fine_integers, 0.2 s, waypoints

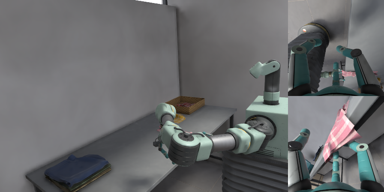R 455 -218 765, 98 17 6, 6 2 -100, 69, tips 0 -79 146, 20 14 147, -20 11 146. L 404 323 950, 3 -10 -99, 91 42 -1, 63, tips 0 10 147, 43 -25 147, -50 -29 147. Base. Camera -113 1111 1492, 62 -75 -24, -78 -62 -8
45481,-21839,76509,-12295,10516,-11003,6859,0,-7938,14632,2006,1404,14727,-2006,1131,14649,40375,32339,94999,16497,25759,-993,6253,0,984,14701,4302,-2498,14700,-5046,-2902,14650,0,0,0

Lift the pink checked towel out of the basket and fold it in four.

45489,-21812,76753,-12323,10458,-11052,5291,0,-7933,14607,1006,-996,13727,-1990,1109,14645,40334,32332,95013,16492,25749,-995,6222,0,977,14702,4320,-2504,14691,-5054,-2937,14641,-13,9,0
